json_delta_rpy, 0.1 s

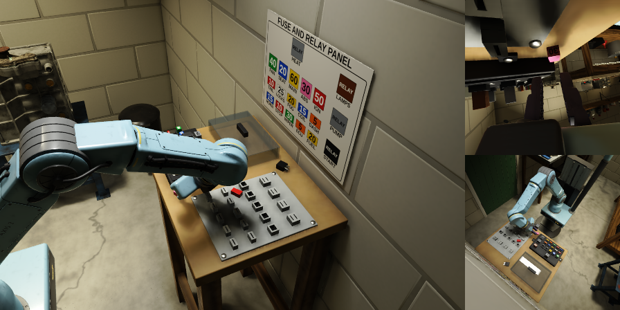R 577 78 898, -32 63 -71, -89 -46 0, 22. Base. Camera 425 -567 1509, 31 71 -63, 92 -40 0

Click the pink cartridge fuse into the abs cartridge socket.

{"arm": {"position": {"x": -1.9, "y": -1.2, "z": -4.1}}}
